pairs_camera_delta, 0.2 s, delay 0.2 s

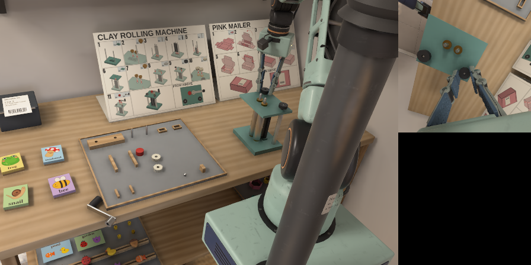R 219 -150 1160, -8 82 57, -91 -30 30, 26. Base. Camera 698, 9 -82 -57

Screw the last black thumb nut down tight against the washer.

position x=-1 y=+0 z=+1 rotation rx=+0.2 ry=-0.4 rz=-0.2 grip=-26 | base forward=+0 left=+0 turn_left=+0.0
